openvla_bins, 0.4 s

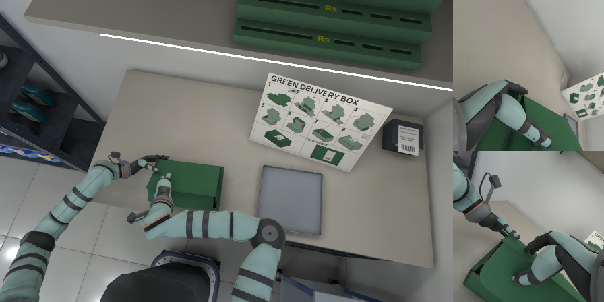R -208 127 872, -16 19 97, 13 -97 21, 47, tips 13 11 105, 18 68 106, 4 73 105. L -237 47 960, 99 11 -4, -8 38 -92, 81, tips 12 9 104, 18 -89 104, 3 -90 105. Base. Camera 1861, 1 -34 -94

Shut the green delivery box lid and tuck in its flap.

128 125 132 165 133 126 86 128 129 127 128 127 127 128 127 128 128 128 128 128 128 128 255 128 129 128 128 128 128 128 128 128 128 128 128
